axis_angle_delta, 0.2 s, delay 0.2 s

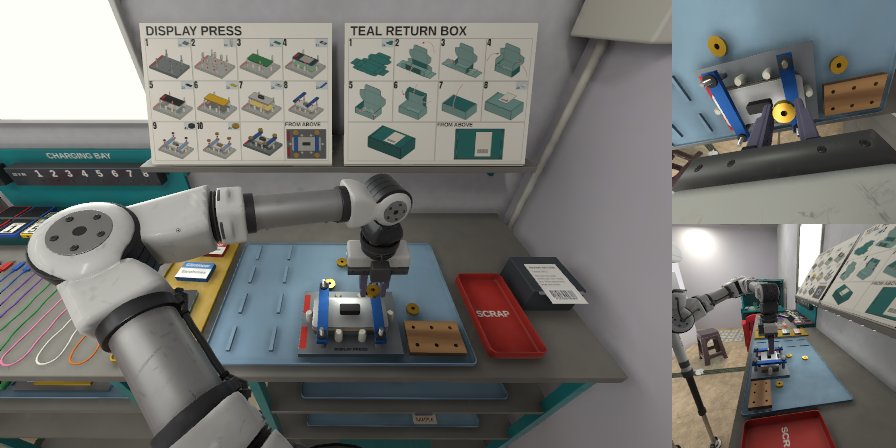R 612 -76 110, 0 0 -100, 1 -100 0, 29. Base. Head 0 38. Camera 256 0 563, 79 0 -62, 0 -100 0

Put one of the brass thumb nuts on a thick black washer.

position: -5.7 8.4 -0.1; rotation: 0.00 0.00 1.00 37.7; gripper: 1.8
base: 0.0 0.0 0.0
